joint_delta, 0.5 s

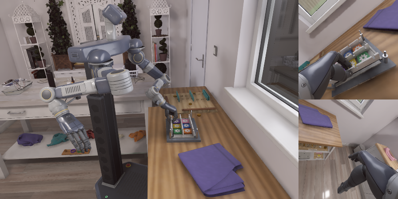R joints 45 95 97 111 -69 -111 -138, 140 -527 254, 0 0 -100, 96 -27 0, 96, tips 15 -12 123, 21 106 124, 4 106 125, -13 107 122, -28 104 102. L joints 39 42 -115 111 -3 -96 103, 377 68 75, 7 -5 -100, -94 -34 -5, 1, tips 14 -37 125, 23 -52 125, 6 -53 124, -10 -42 56, -22 -42 51. Torso joints 634. Base. Camera 716 -1077 755, -36 84 -40, 93 37 -5

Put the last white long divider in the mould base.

L502497494491496508504499t504476491i498509496m499509495r500499499l501500500 B500500500
